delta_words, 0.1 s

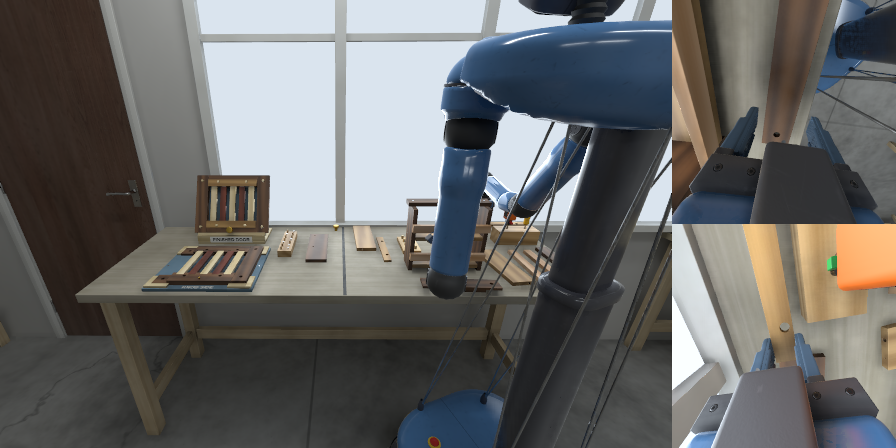R 732 573 1403, 17 98 0, 0 0 -100, 31. L 405 576 950, 0 100 0, -5 0 -100, 71. Base. Camera 648, 0 38 92, 100 0 0

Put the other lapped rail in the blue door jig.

R up 8 away 1 tipaway 0 close 31 L down 1 B500500500
